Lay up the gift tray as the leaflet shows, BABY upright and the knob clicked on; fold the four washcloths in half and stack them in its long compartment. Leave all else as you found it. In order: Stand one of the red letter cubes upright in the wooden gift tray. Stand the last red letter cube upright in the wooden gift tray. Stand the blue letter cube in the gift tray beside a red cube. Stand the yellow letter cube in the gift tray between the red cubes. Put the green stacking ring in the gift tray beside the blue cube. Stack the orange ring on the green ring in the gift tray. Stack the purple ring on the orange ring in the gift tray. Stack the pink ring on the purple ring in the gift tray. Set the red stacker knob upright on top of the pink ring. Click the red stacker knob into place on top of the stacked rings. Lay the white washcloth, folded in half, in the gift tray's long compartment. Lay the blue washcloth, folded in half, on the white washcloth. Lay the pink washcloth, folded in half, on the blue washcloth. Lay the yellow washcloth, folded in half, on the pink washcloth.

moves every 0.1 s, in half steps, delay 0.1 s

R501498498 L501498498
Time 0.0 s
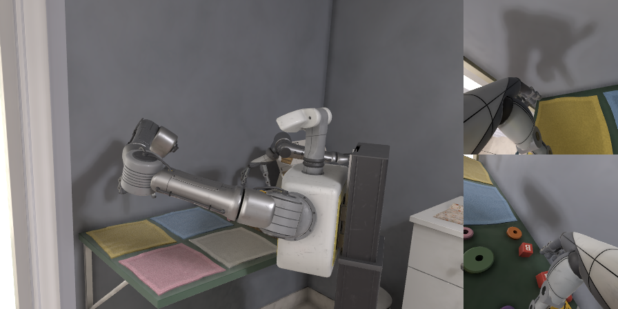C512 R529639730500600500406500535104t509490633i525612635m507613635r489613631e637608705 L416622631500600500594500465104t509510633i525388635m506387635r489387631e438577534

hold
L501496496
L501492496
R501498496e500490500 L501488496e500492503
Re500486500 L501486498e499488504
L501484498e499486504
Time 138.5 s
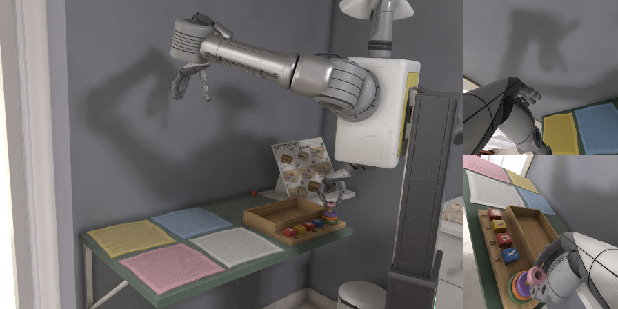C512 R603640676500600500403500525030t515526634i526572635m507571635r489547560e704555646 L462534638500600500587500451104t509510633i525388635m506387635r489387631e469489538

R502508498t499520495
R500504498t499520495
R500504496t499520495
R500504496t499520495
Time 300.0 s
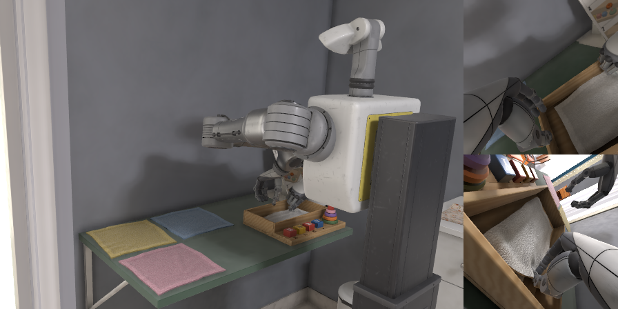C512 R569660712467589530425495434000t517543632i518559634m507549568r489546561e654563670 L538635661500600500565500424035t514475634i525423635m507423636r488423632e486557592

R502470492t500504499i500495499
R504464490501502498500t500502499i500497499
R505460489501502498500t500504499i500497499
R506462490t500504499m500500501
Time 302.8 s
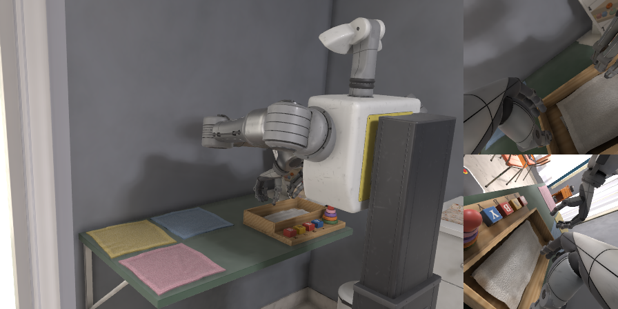C512 R577638700473591531424500435103t509492633i525612635m506611635r488609631e667541667 L538635661500600500565500424034t514474634i525424635m507424636r488423632e486557592

R498496499497512498500t502511500i500491500m500490500r500490500 L501498498502500501500t502490500i500510500m500511500r500511500
R498496499497516498500t502511500i500490500m500489500r500489500 L500498500t501496500i500505500m500506500r500506500
R498494499494520499500t502511500i500490500m500489500r500489500 L502498501502500501500t501496500i500505500m500505500r500505500
R497492501491526499500t502511500i500489500m500489500r500489500 L502498501502500501500t500496499i500503499m500502499
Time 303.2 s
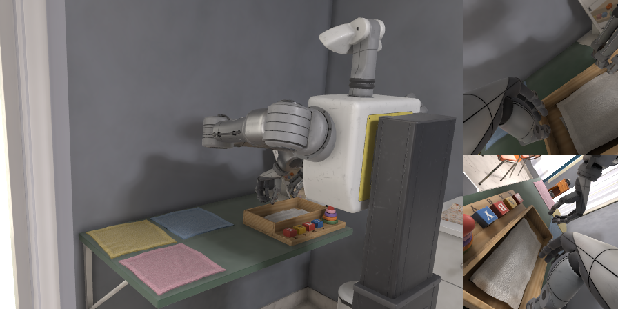C512 R577637701477592531418499442077t511505634i525600635m506599635r488597631e667540667 L538635661500600501565501424015t516465634i525433636m507434636r488434632e487557592

R497492501491528499500t502511500i500489500m500489500r500489500 L502498501503500502500t500501500i500501500
R497494501491528499500t502511500i500489500m500489500r500489500 L501498503t500499500i500501500m500501500
R497494501491526499500t502510500i500489500m500489500r500489500 L501496503502500501500t501492498i499505499m500503499
R497494501491528499500t501509500i500489500m500489500r500489500 L501496503502500501500t500499500i500501500m500500501
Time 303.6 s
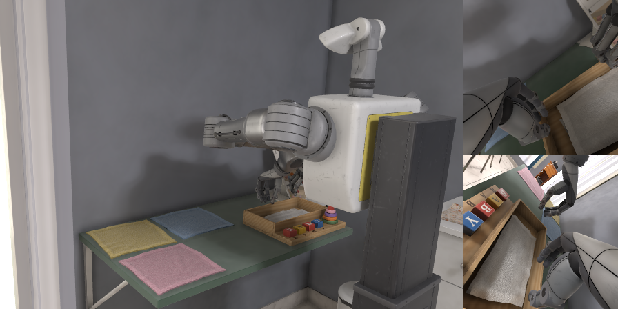C512 R577637701483594529409496459050t513519634i525586635m506585635r489584631e668538666 L538635662499600502565503424011t516463634i525435635m507436635r488435632e487557593

R498494499490528501500t501508500i500489500m500489500r500489500 L501498503503500502500m500499500
R498492499492528502500t501508500i500489500m500489500r500489500 L501498503
R499492502492528502500t501508500i500489500m500489500r500490500 L501498503502500504500
R497494501492528502500t501509500i500490500m500495500r500495500 L502498504502500504500
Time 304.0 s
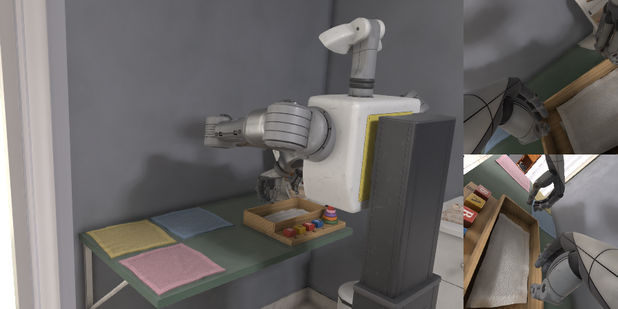C512 R577636702488596525403494479026t515529634i525572635m506571635r489570631e668537666 L538634664497600504565504424010t516462634i525436635m507436635r488436632e488557593

R497494501492528502500t501507501i500495500m500495500r500496500 L502498504503500502500
R497494501492528502500t500502500i500497500 L500498504503500502500
R497494501492528505500m501500500 L500498504503502502500
R500496500492528505500t500506498i500495499m500498499 L501500503503502502500
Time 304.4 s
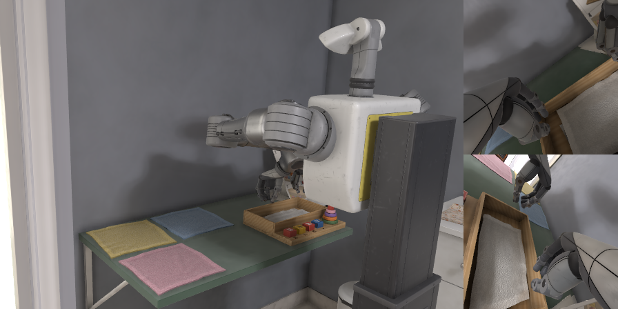C512 R576635703491597521400492497013t516536634i525565635m506565635r489565631e669536665 L539634665496600505565507424010t516463634i525436635m507436635r488436632e490557594

R500496500494528506500t500502500i500499500m500499500 L502500504503500502500
R499496502495528504500t500504499i500497499m500498500 L501498505503500502500
R500498500494528506500t500509497i499495498m500497499 L500498507503500502500
R498496499494528506500t500499501i500502500m500500501 L500498507503500502500
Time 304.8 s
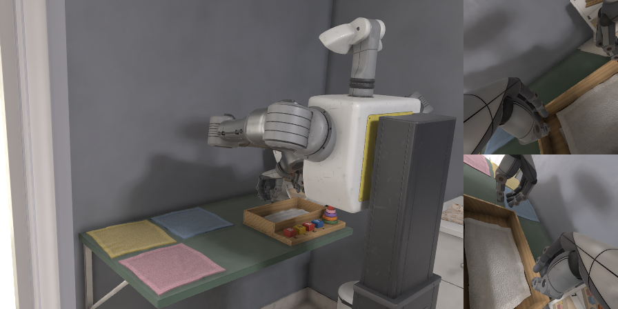C512 R576635703492598517403489520007t517539633i525561635m507564635r489564631e671538664 L539635667494600508564510424010t516463634i525436635m507436635r488436632e491557594

R498496499494528506500m500501500 L500500507502500504500
R498498499497528505500 L500500507504500505500
R498500499497528505500 L500500507505500503500
R498500499496528507500 L502500508505500503500
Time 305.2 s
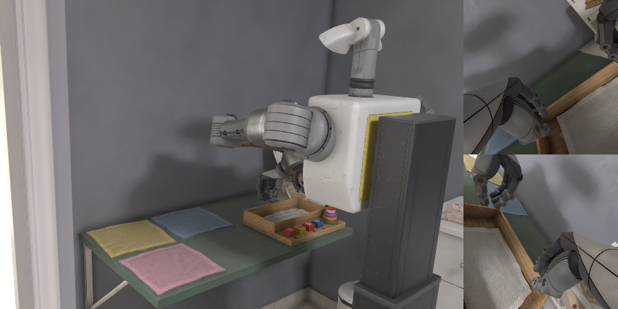C512 R576635704491598515409486540009t516538634i525564635m507564635r489564631e673541663 L539635669491599510564513424010t516463634i525436635m507436635r488436632e493557595

R499500502498528508500 L501500510505500503500
R500504500499528506500 L500504512
R500508500499528506500 L500508512503500502500
R498512499499528506500 L501512510505500503500
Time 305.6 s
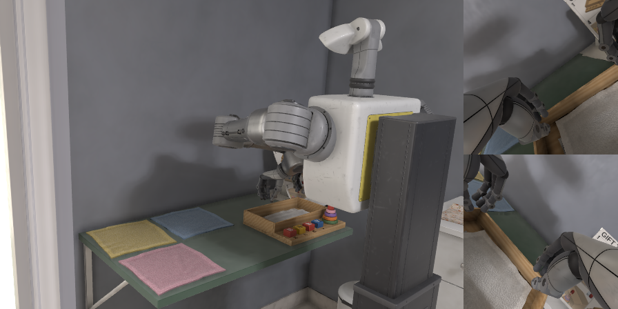C512 R576636704489598514420483557010t516538634i525564635m507564635r489564631e675546662 L539636672490599512563516424010t516463634i525436635m507436635r488436632e495557596

R498516499499524506500 L500516507505500503500
R498518499500520504500 L499518506
R498520499500516504500 L499518506503500502500
R497520498501514503500 L500520504
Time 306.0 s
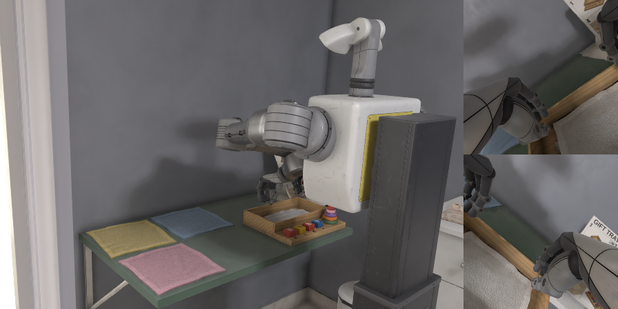C512 R575640705488598515431481570010t516538634i525564635m507564635r489564631e675552661 L539640675488598515563519425010t516463634i525436635m507436635r488436632e498560596

R498520499501510503500 L501520503
R498520499502508501500 L499520502502502501500
R501520498 L498520499
R498518499500502500500e488516504 L498518499
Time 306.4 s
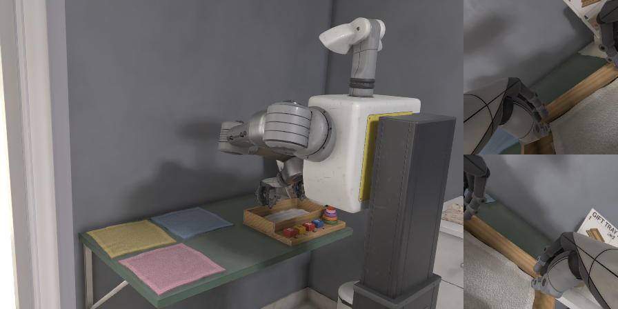C512 R575644705487598516437480575010t516538634i525564635m507564635r489564631e674557661 L539644676487598516562520424010t516463634i525436635m507436635r488436632e500562596

R498516499 L498516499
R498512499500502500500 L499512497
R500510496 L499510497
R499506497 L501506498
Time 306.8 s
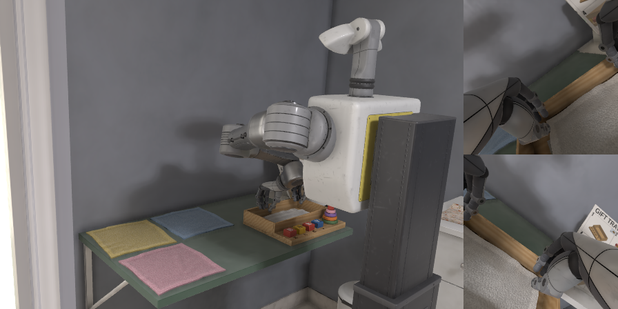C512 R575648705487598516437480575010t516538634i525564635m507564635r489564631e672560661 L538648676487598516562520424010t516463634i525436635m507436635r488436632e501565596

hold
L499500497
hold
hold
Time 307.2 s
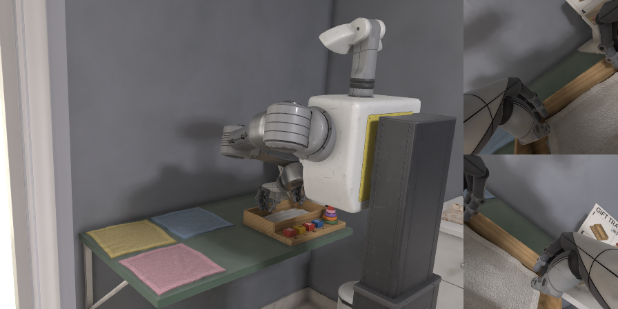C512 R575649705487598516437480575010t516538634i525564635m507564635r489564631e672561661 L538649676487598516562521424010t516463634i525436635m507436635r488436632e502565596

R499502497 L499500497
R499506497 L499506497e505512499
R501512498 L499512497e508524495
R501514498 L501516498e507530493
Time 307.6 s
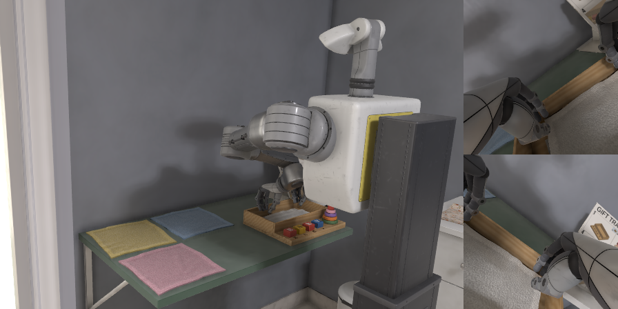C512 R575650705488598516437480575010t516538634i525564635m507564635r489564631e672562661 L538650676487598516562521424010t516463634i525436635m507436635r488436632e502566596

R499518497 L501518498e510530492
R498520496 L499520497e508532491
R498518499 L498518499
R498516499 L499516497
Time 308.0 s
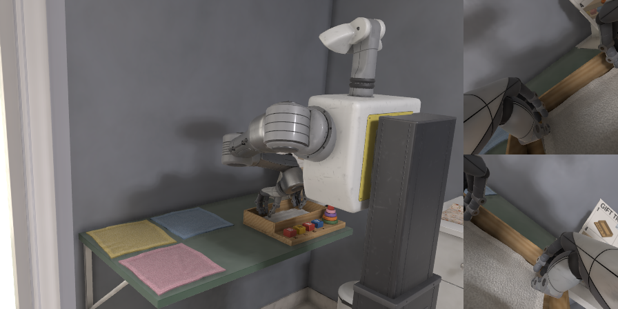C512 R575654705488598516437480575010t516538634i525564635m507564635r489564631e671565661 L538654676487598516562520424010t516463634i525436635m507436635r488436632e502572594

R498510499 L499510497
R499506497 L499506497
L499502497
hold
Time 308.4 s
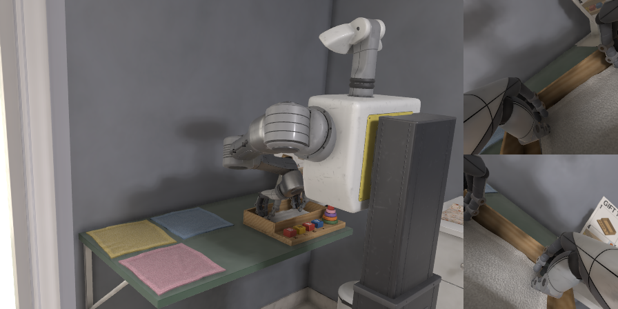C512 R575656706488598516437480575010t516538634i525564635m507564635r489564631e671567660 L538656677487598516562521424010t516463634i525436635m507436635r488436632e503574594

hold
R499498497
R499502497 L499502497
R499506497 L499506497
R501506498
L501502498
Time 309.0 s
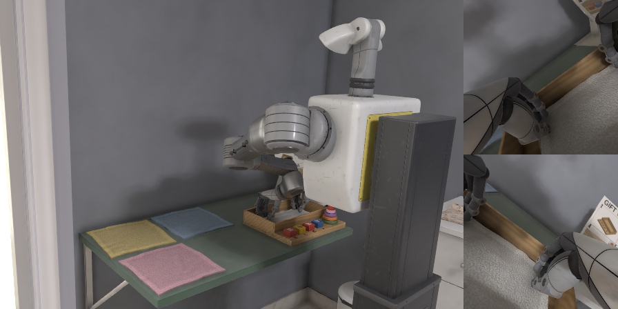C512 R575657706488598516437480575010t516538634i525564635m507564635r489564631e670568660 L538658677487598516562520424010t516463634i525436635m507436635r488436632e504574593

R499502497 L499502497
Rt500499500 L499502497
R499502497 L499502497
R499502497t500497500i500502501m500502501r500502500 Lt500502500i500498500m500498500r500498500
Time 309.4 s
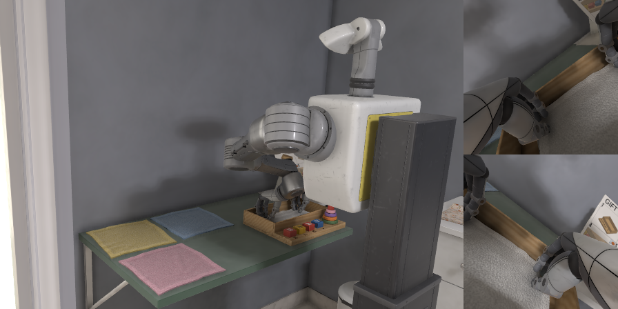C512 R575658706488598516437480575010t516538634i525564635m507564635r489564631e670569660 L538658677487598516562521424010t516462634i525436635m507436635r488436632e504575593

R500504496498500499500t499496500 L500500496t499503500
R501502494i500502500m500502500r500502500 L500498496498500499500t499504500
R501502494497500498500t499493501i500502500m500502500r500503500 L503500495497500498500t499506501i500498500m500498500r500497500
R503500495497500498500t499493501i500501500m500501500r500501500 L503500495495500497500t499507501i500498500m500498500
